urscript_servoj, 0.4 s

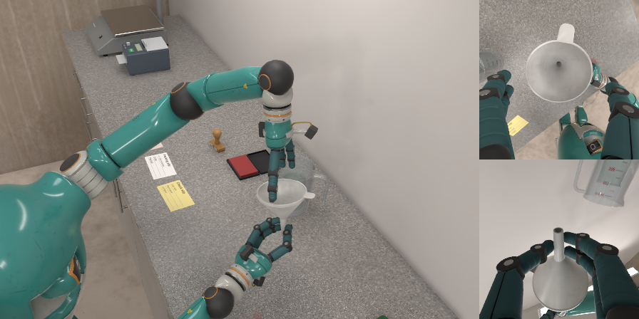R joints 85 9 -45 71 -61 6 11, 581 292 1076, 33 92 23, -90 38 -20, 10, tips 0 -14 145, 12 12 146, -12 14 147. L joints 141 72 -83 62 -68 109 -60, 561 312 1208, 14 -13 -98, 7 -99 14, 126, tips 0 76 145, 12 -74 147, -12 -74 146. Torso joints 410. Camera 779 -524 1914, -28 74 -61, 93 36 1
servoj([1.4866, 0.1556, -0.7809, 1.2454, -1.0696, 0.1087, 0.1852]) # right
rq_move(235) # right
set_thumb([0.000, -0.014, 0.145]) # right
set_index([0.012, 0.012, 0.146]) # right
set_middle([-0.012, 0.014, 0.147]) # right
servoj([2.4594, 1.2642, -1.4525, 1.0877, -1.1880, 1.8974, -1.0394]) # left
rq_move(0) # left
set_thumb([0.000, 0.076, 0.145]) # left
set_index([0.012, -0.074, 0.147]) # left
set_middle([-0.012, -0.074, 0.146]) # left
set_torso([0.410])

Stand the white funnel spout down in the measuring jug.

servoj([1.4858, 0.1545, -0.7788, 1.2449, -1.0694, 0.1101, 0.1835]) # right
rq_move(254) # right
set_thumb([0.000, 0.004, 0.137]) # right
set_index([0.012, -0.002, 0.140]) # right
set_middle([-0.012, -0.003, 0.139]) # right
servoj([2.3961, 1.2915, -1.4462, 1.1600, -1.1793, 1.8307, -1.0239]) # left
set_index([0.012, -0.074, 0.146]) # left
